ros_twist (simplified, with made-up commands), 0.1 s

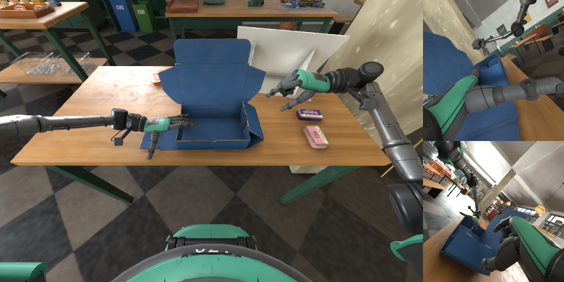R 513 -216 965, 8 64 -76, 1 76 65, 47, tips 15 4 125, 15 89 126, 6 44 74, -10 40 66, -22 39 60. L 479 134 795, -8 -55 -83, -10 83 -54, 96, tips 118 5 48, 17 -152 83, 4 -157 97, -22 -142 100, -34 -133 69. Base. Head 0 46. Camera 140 -1 1263, 58 0 -81, 0 -100 0

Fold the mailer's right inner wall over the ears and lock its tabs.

right_twist: {linear: {x: 0.005, y: -0.061, z: -0.058}, angular: {x: 0.96, y: -0.17, z: 0.20}}
right_gripper: {position: 0.047}
right_thumb: {thumb_x: 0.000, thumb_y: 0.000, thumb_z: 0.000}
right_index: {index_x: 0.000, index_y: 0.000, index_z: 0.000}
right_middle: {middle_x: 0.000, middle_y: 0.000, middle_z: 0.000}
right_ring: {ring_x: 0.000, ring_y: 0.000, ring_z: 0.000}
right_little: {little_x: 0.000, little_y: 0.000, little_z: 0.000}
left_twist: {linear: {x: 0.000, y: 0.000, z: 0.000}, angular: {x: 0.00, y: 0.00, z: 0.00}}
left_gripper: {position: 0.096}
left_thumb: {thumb_x: 0.000, thumb_y: 0.000, thumb_z: 0.000}
left_index: {index_x: 0.000, index_y: 0.000, index_z: 0.000}
left_middle: {middle_x: 0.000, middle_y: 0.000, middle_z: 0.000}
left_ring: {ring_x: 0.000, ring_y: 0.000, ring_z: 0.000}
left_little: {little_x: 0.000, little_y: 0.000, little_z: 0.000}
cmd_vel: {linear: {x: 0.000, y: 0.000}, angular: {z: 0.00}}
head: {pan: 0.00, tilt: 0.00}
